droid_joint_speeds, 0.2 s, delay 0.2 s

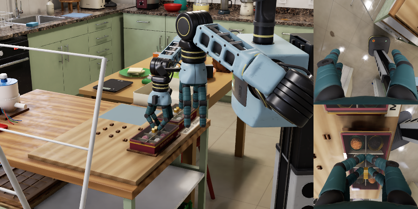R joints 99 71 -113 134 -98 73 92, 356 -221 79, 4 7 -100, -87 49 0, 0, tips 18 -8 129, 19 7 129, -19 12 131, -19 -12 131. L joints 149 79 -113 131 -58 109 -34, 302 279 313, 0 0 -100, 0 -100 0, 112, tips 19 66 131, 19 -66 131, -19 -66 131, -19 66 131. Torso joints 732. Base. Camera 447 1339 708, -5 -94 -33, -100 5 0

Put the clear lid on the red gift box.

[0.21, 0.10, 0.21, 0.11, 0.30, 0.25, -0.03, 0.20, 0.000, -0.043, -0.010, 0.000, 0.037, -0.009, 0.000, 0.017, -0.002, 0.000, -0.016, -0.002, 0.00, 0.01, 0.00, 0.01, 0.00, 0.01, 0.00, 0.00, 0.000, 0.000, 0.000, 0.000, 0.000, 0.000, 0.000, 0.000, 0.000, 0.000, 0.000, 0.000, 0.000, 0.000, 0.000, 0.00]
